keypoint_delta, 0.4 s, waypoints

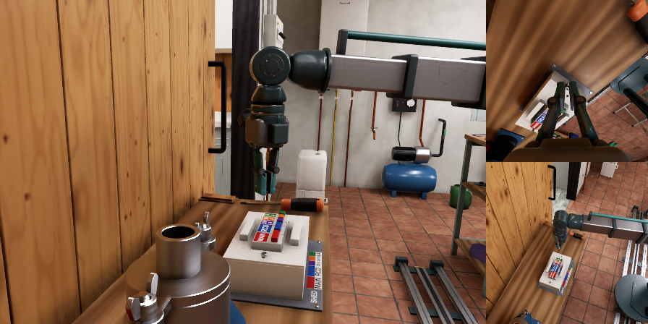R 47 205 736, 0 100 0, 87 0 49, 8. Camera 309, 0 21 98, 100 -2 0

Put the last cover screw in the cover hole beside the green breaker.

R522508459520500492480500504
